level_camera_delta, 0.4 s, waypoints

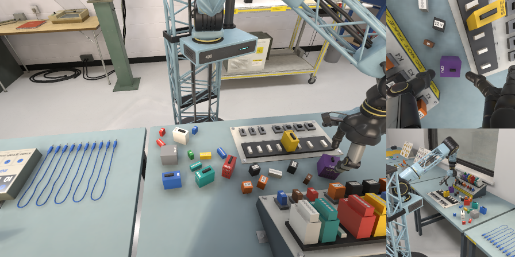R 446 490 392, 1 100 4, 35 -4 94, 71, tips 0 -48 175, 30 125 156, 0 46 178, -30 122 160. Camera 585, -2 68 73, 100 3 0

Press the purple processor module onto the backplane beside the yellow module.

R500504501500500500501t500499500i500501500m500500500r500503497
